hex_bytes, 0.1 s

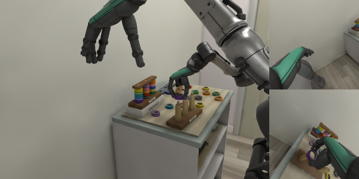R 173 376 888, 0 100 0, -80 0 60, 34, tips 15 18 125, 24 66 125, 6 67 126, -11 43 56, -22 42 51. L -43 110 479, 0 100 0, 83 0 -55, 96, tips 15 12 123, 21 -106 124, 4 -106 125, -13 -107 122, -28 -104 102. Base. Camera 532, -2 36 93, 100 5 0

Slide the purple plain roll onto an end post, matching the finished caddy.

806805828800800800CCE800800800800800800800800800800800800800800800800800800800800800000800800800800800800800800800800800800800800800800800800
